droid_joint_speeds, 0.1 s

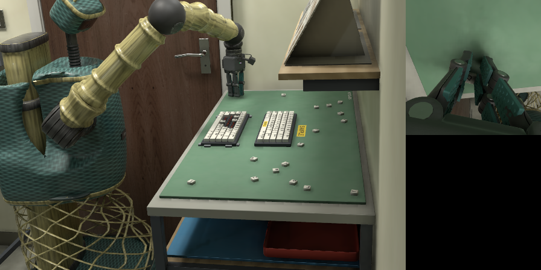R joints 134 5 64 96 -46 -71 102, 619 200 31, 0 0 -100, -48 -88 0, 16. Torso joints 359. Base. Camera 804 -1936 600, -14 93 -33, 99 13 -7

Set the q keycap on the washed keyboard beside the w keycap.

[0.08, 0.02, 0.03, -0.06, 0.08, -0.10, -0.06, 0.91, 0.001, 0.000, 0.000, 0.00]
